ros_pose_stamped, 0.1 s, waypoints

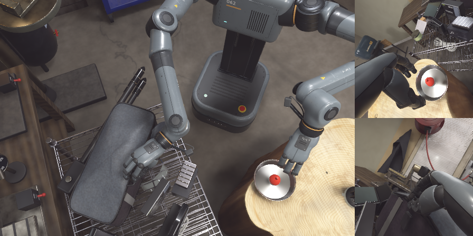R 845 -127 214, 65 -19 -74, 62 -43 66, 11, tips 17 41 123, 25 60 124, 6 77 125, -14 62 120. L 600 306 269, -6 14 -99, -99 12 8, 60, tips 17 -8 124, 27 -85 125, 6 -85 124, -16 -85 121. Camera 970 107 1219, -34 -18 -92, -40 92 -3
right_pose: {position: {x: 0.8453, y: -0.1272, z: 0.2139}, orientation: {x: 0.808, y: 0.464, z: 0.249, w: 0.262}}
right_gripper: {position: 0.0106}
right_thumb: {thumb_x: 0.0174, thumb_y: 0.0411, thumb_z: 0.1231}
right_index: {index_x: 0.0247, index_y: 0.0598, index_z: 0.1238}
right_middle: {middle_x: 0.0056, middle_y: 0.0766, middle_z: 0.1245}
right_ring: {ring_x: -0.0139, ring_y: 0.0618, ring_z: 0.1204}
left_pose: {position: {x: 0.5997, y: 0.3058, z: 0.2687}, orientation: {x: -0.660, y: 0.747, z: 0.074, w: 0.022}}
left_gripper: {position: 0.0601}
left_thumb: {thumb_x: 0.0166, thumb_y: -0.0082, thumb_z: 0.1239}
left_index: {index_x: 0.0270, index_y: -0.0846, index_z: 0.1247}
left_middle: {middle_x: 0.0056, middle_y: -0.0850, middle_z: 0.1244}
left_ring: {ring_x: -0.0160, ring_y: -0.0853, ring_z: 0.1211}

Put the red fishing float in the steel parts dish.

right_pose: {position: {x: 0.8457, y: -0.1272, z: 0.2122}, orientation: {x: 0.812, y: 0.462, z: 0.250, w: 0.254}}
right_gripper: {position: 0.0000}
right_thumb: {thumb_x: 0.0195, thumb_y: 0.0581, thumb_z: 0.1160}
right_index: {index_x: 0.0237, index_y: 0.0518, index_z: 0.1217}
right_middle: {middle_x: 0.0056, middle_y: 0.0706, middle_z: 0.1234}
right_ring: {ring_x: -0.0141, ring_y: 0.0634, ring_z: 0.1205}
left_pose: {position: {x: 0.6007, y: 0.3054, z: 0.2672}, orientation: {x: -0.660, y: 0.747, z: 0.076, w: 0.025}}
left_thumb: {thumb_x: 0.0167, thumb_y: -0.0076, thumb_z: 0.1239}
left_index: {index_x: 0.0270, index_y: -0.0847, index_z: 0.1247}
left_middle: {middle_x: 0.0056, middle_y: -0.0848, middle_z: 0.1244}
left_ring: {ring_x: -0.0161, ring_y: -0.0856, ring_z: 0.1211}
